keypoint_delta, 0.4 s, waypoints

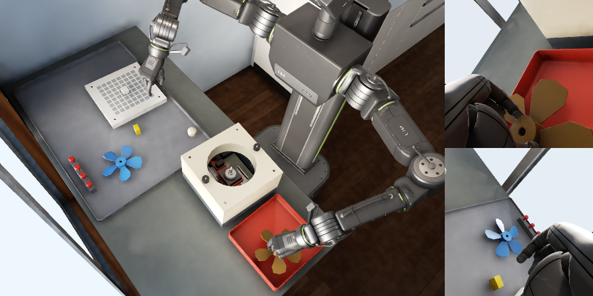R -177 931 802, 0 100 0, -53 0 -85, 32, tips 13 9 104, 12 69 105, 6 37 62, -8 34 55, -17 33 50. L 219 1073 318, 0 100 0, 99 0 17, 17, tips 13 -19 104, 13 -59 105, 5 -37 53, -8 -35 47, -18 -35 43. Base. Camera 1138, 4 85 52, 100 -5 0

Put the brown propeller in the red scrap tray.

Rt500500500i500500500m500500500r500500500l500500500 L499509503486500497515500502t501486497i502514497m500500500r500500500l500500500 B500500500
